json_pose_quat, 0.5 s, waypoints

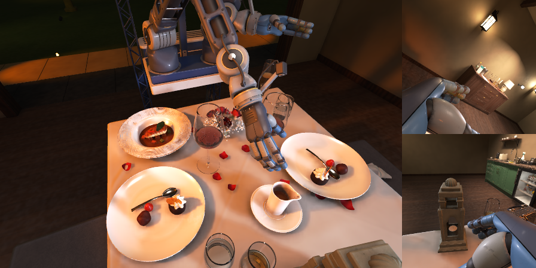R 921 4 266, 43 57 -70, 80 -60 0, 81, tips 12 -8 104, 18 87 105, 4 87 105, -11 87 102. L 658 183 418, 99 10 5, 10 -99 12, 81, tips 13 10 103, 18 -89 104, 3 -89 105, -11 -90 102. Camera 1145 -251 604, -68 21 -70, 31 95 -2
{"right": {"position": [0.921, 0.004, 0.266], "rotation": [0.171, -0.824, -0.414, -0.347], "gripper": 0.081, "thumb": [0.012, -0.008, 0.104], "index": [0.018, 0.087, 0.105], "middle": [0.004, 0.087, 0.105], "ring": [-0.011, 0.087, 0.102]}, "left": {"position": [0.658, 0.183, 0.418], "rotation": [0.005, 0.686, 0.077, 0.724], "gripper": 0.081, "thumb": [0.013, 0.010, 0.103], "index": [0.018, -0.089, 0.104], "middle": [0.003, -0.089, 0.105], "ring": [-0.011, -0.090, 0.102]}}

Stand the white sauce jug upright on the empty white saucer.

{"right": {"position": [0.920, 0.003, 0.270], "rotation": [0.172, -0.824, -0.412, -0.348], "index": [0.018, 0.086, 0.105]}}
